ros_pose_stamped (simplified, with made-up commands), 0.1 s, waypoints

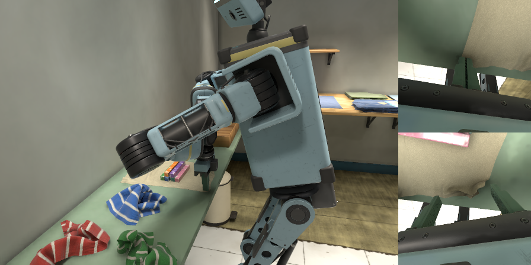R 261 -76 70, 0 1 -100, 36 -93 -1, 92. L 215 99 21, 0 -5 -100, -1 -100 5, 1. Base. Camera -40 988 548, 28 -90 -32, -96 -28 -3
right_pose: {position: {x: 0.2608, y: -0.0756, z: 0.0699}, orientation: {x: -0.983, y: -0.185, z: -0.002, w: 0.005}}
right_gripper: {position: 0.0923}
left_pose: {position: {x: 0.2149, y: 0.0990, z: 0.0215}, orientation: {x: 1.000, y: -0.005, z: -0.002, w: 0.026}}
left_gripper: {position: 0.0011}
base: {forward: 0.0000, left: 0.0000, turn_left: 0.000}

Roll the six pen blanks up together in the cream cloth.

right_pose: {position: {x: 0.2434, y: -0.0831, z: 0.0619}, orientation: {x: -0.997, y: -0.079, z: -0.002, w: 0.005}}
left_pose: {position: {x: 0.2149, y: 0.0985, z: 0.0215}, orientation: {x: 1.000, y: -0.005, z: 0.001, w: 0.012}}
left_gripper: {position: 0.0001}
base: {forward: 0.0003, left: 0.0002, turn_left: 0.000}
